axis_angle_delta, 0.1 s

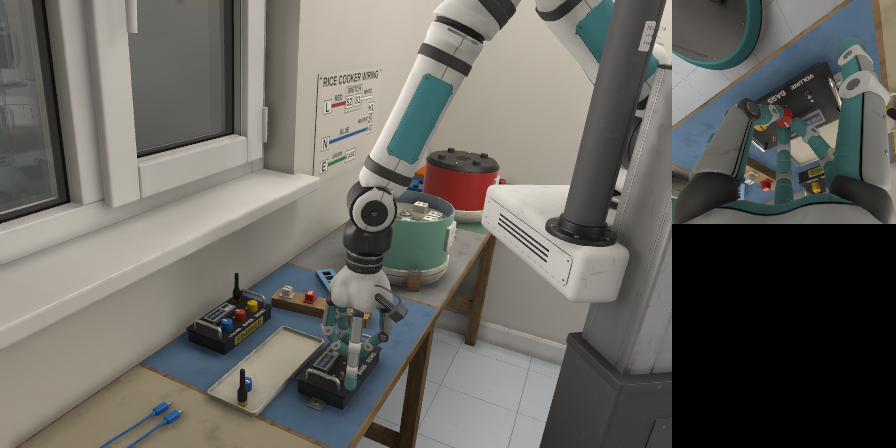R 79 450 67, -2 3 -100, 55 83 1, 14, tips 0 -14 145, 90 -29 145, 9 13 145, -9 12 146, -92 -30 144. Base. Camera -634 648 579, 91 -19 -37, -18 -98 7

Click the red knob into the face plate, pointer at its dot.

position: 0.0 0.0 0.0; rotation: -0.92 -0.38 0.08 0.3; gripper: 0.0; thumb: 0.0 1.6 -1.0; index: 0.0 0.0 0.0; middle: -0.9 -1.2 -0.8; ring: 0.9 -1.2 -0.9; little: 0.0 0.0 0.0
base: 0.0 0.0 0.0
